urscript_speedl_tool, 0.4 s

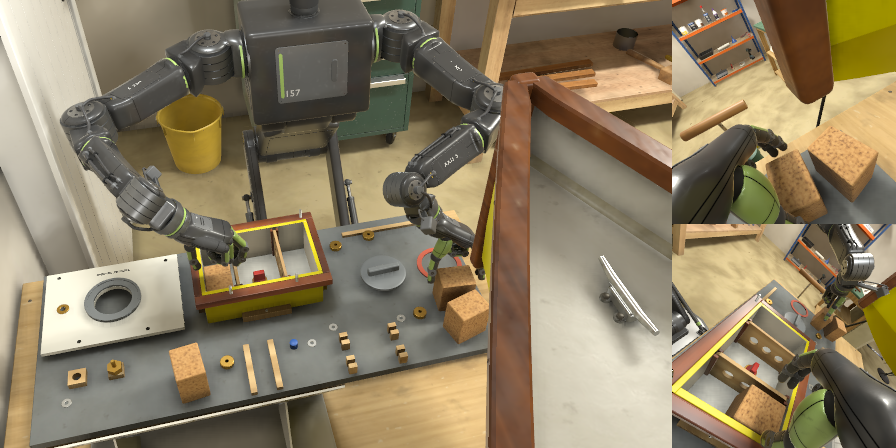R -224 944 857, 0 100 0, 97 0 25, 59, tips 15 10 125, 24 83 125, 6 83 125, -10 41 66, -21 39 59. L 251 999 874, 5 96 -28, -99 1 -15, 87, tips 15 4 124, 24 -97 126, 6 -97 125, -10 -40 66, -21 -39 59. Base. Camera 1095, 1 70 71, 100 -1 0

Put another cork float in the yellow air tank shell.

speedl(in_tool([0.000, 0.000, 0.000, 0.00, 0.00, 0.00]), a=5) # right
rq_move(99) # right
set_thumb([0.000, 0.000, 0.000]) # right
set_index([0.000, 0.000, 0.000]) # right
set_middle([0.000, 0.000, 0.000]) # right
set_ring([0.000, 0.000, 0.000]) # right
set_little([0.000, 0.000, 0.000]) # right
speedl(in_tool([-0.001, 0.001, 0.007, 0.00, 0.00, 0.00]), a=5) # left
rq_move(25) # left
set_thumb([0.000, 0.000, 0.000]) # left
set_index([0.000, 0.000, 0.000]) # left
set_middle([0.000, 0.000, 0.000]) # left
set_ring([0.000, 0.000, 0.000]) # left
set_little([0.000, 0.000, 0.000]) # left
set_base([0.000, 0.000, 0.000])
